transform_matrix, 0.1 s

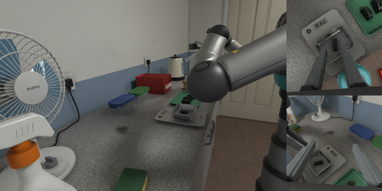R 390 -142 259, 57 75 -35, 76 -64 -12, 80. L 358 10 154, 42 -21 -88, -45 -90 0, 30. Camera 208 665 341, 49 -82 -30, -87 -49 -7
right matrix: 0.316 0.762 0.565 0.390 0.198 -0.636 0.746 -0.142 0.928 -0.124 -0.352 0.259; gripper: 0.080
left matrix: 0.790 -0.445 0.422 0.358 -0.392 -0.895 -0.210 0.010 0.471 0.001 -0.882 0.154; gripper: 0.030

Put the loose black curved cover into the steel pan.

done
